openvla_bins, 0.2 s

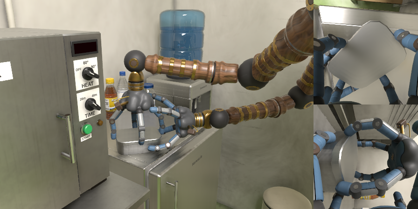R -28 77 1058, -99 7 -10, -11 -89 44, 195, tips 0 -98 179, 127 0 168, 0 127 168, -93 2 178. L -76 112 1058, 1 95 32, -97 8 -23, 169, tips 0 93 178, 70 -2 178, 0 -96 179, -69 -2 178. Camera 1352, 0 -95 -32

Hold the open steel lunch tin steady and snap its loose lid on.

128 128 128 128 128 128 255 128 128 128 128 128 128 128 128 128 128 128 128 128 125 127 128 128 128 202 128 128 128 128 128 128 128 128 128 128 128 128
